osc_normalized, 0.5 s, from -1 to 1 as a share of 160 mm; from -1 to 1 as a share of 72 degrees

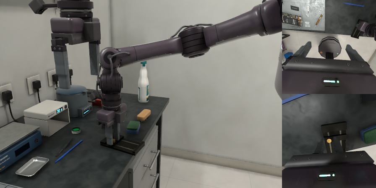R 585 -169 30, 0 0 -100, -22 -98 0, 28. L 544 64 320, 0 0 -100, 0 -100 0, 110. Camera 266 491 444, 30 -90 -32, -95 -31 1

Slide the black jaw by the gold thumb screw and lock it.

[-0.006, -0.003, 0.183, 0.002, -0.005, 0.000, -0.45, -0.002, 0.000, 0.002, 0.000, 0.000, 0.000, -1.00]
